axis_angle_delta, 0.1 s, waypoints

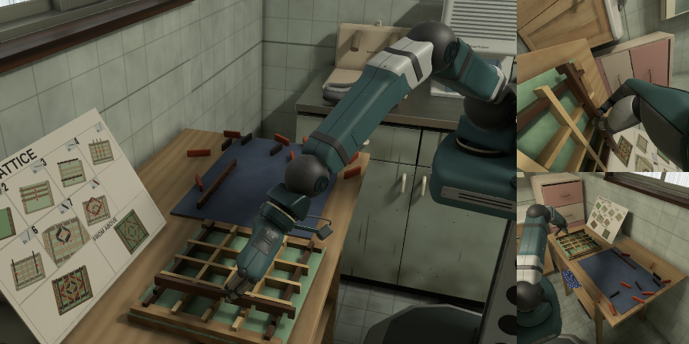R 376 684 65, 49 11 -87, -14 99 5, 0, tips 16 36 124, 17 54 126, 6 41 63. Base. Camera 24 1308 662, 39 -80 -45, -90 -45 1

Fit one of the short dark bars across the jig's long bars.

position: 0.2 0.4 0.2; rotation: 0.26 0.79 0.56 0.2; thumb: 0.2 1.0 -0.3; index: 0.2 -1.0 -0.3; middle: 0.0 0.0 0.0
base: 0.0 0.0 0.0
